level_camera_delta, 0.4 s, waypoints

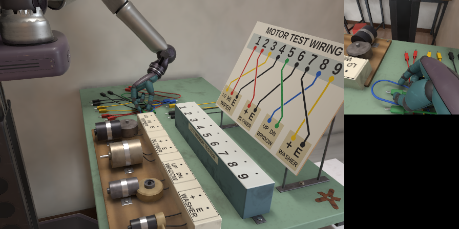R -102 459 1024, 13 82 -56, -97 0 -23, 8, tips 15 31 124, 15 63 125, 6 44 74, -10 40 66, -21 39 59. Base. Camera 489, 0 43 90, 100 0 0

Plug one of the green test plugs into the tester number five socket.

R504501501500497500496t501505499i501496499m500500500r500500499l500500500 B500500500
